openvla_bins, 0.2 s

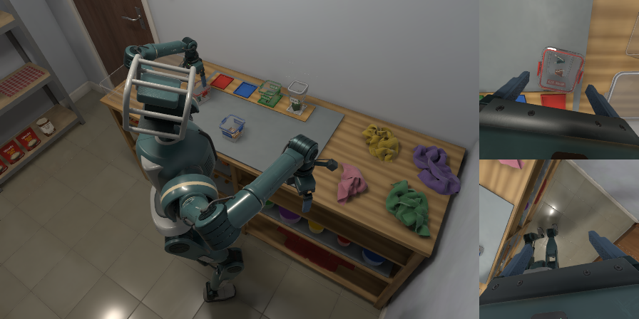R 183 101 1037, 9 62 78, 22 75 -62, 110. L -225 -423 1781, 8 62 78, -68 -54 50, 110. Base. Camera 1254, -9 -62 -78

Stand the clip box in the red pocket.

128 128 128 128 128 128 255 128 137 140 128 128 128 255 128 128 128
